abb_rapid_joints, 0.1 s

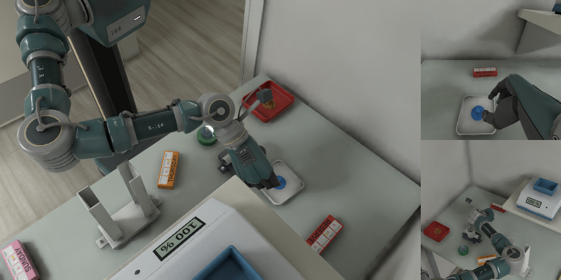R joints 80 36 -86 97 39 -67 113, 666 -41 73, 27 43 -86, 85 -53 0, 14, tips 15 26 124, 15 68 125, 7 43 74, -10 40 66, -21 39 59. Torso joints 555. Camera 800 -410 738, -38 43 -82, 75 66 -1
MoveAbsJ [79.8,36.0,-86.4,97.0,39.0,-66.9,112.7], vmax, fine, tool0;
g_MoveTo 14.1;
Set_thumb [15.0,26.2,123.9];
Set_index [15.2,67.5,125.3];
Set_middle [6.6,43.2,73.9];
Set_ring [-9.6,40.4,65.8];
Set_little [-21.0,39.1,59.3];
Set_torso [555.1];

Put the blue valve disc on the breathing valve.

MoveAbsJ [79.6,34.9,-86.6,96.5,38.2,-68.4,114.0], vmax, fine, tool0;
Set_thumb [15.1,26.1,123.9];
Set_index [15.1,67.1,125.2];
Set_middle [6.6,43.3,74.2];
Set_ring [-9.6,40.3,65.3];
Set_little [-20.7,39.1,59.4];
